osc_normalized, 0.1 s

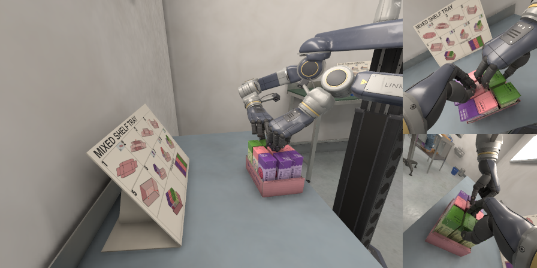R 442 -61 997, 10 31 -95, 30 90 32, 45, tips 15 17 124, 24 78 125, 7 77 125, -9 40 61, -21 40 55. L 464 9 1017, -6 -23 -97, -95 31 -1, 0, tips 16 -41 123, 24 -50 125, 6 -48 124, -10 -41 61, -22 -40 55. Base. Camera 877 426 1293, -34 -87 -37, -92 39 -7

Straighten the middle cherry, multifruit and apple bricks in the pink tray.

[0.000, 0.000, 0.006, 0.000, 0.000, 0.000, 0.37, 0.000, 0.000, 0.000, 0.000, 0.000, 0.000, 0.000, 0.000, 0.000, 0.000, 0.000, 0.000, 0.000, 0.000, 0.000, 0.000, 0.000, 0.000, 0.000, 0.000, 0.000, 1.00, 0.000, 0.000, 0.000, 0.000, 0.000, 0.000, 0.000, 0.000, 0.000, 0.000, 0.000, 0.000, 0.000, 0.000, 0.000, 0.000, 0.000, 0.000]
